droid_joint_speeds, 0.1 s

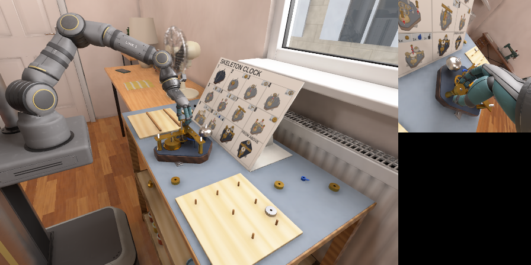R joints -39 44 -67 98 8 46 64, 495 -178 91, 0 1 -100, 11 -99 -1, 30, tips 12 18 105, 20 60 105, 6 61 105. Torso joints 451. Base. Camera 222 -797 428, 42 76 -50, 88 -48 1

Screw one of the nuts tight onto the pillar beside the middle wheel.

[0.94, -1.03, 1.01, 0.46, -0.13, -0.95, -1.94, 0.63, 0.000, 0.000, 0.000, 0.000, 0.000, 0.000, 0.000, 0.000, 0.000, 0.000, 0.000, 0.000, 0.00]
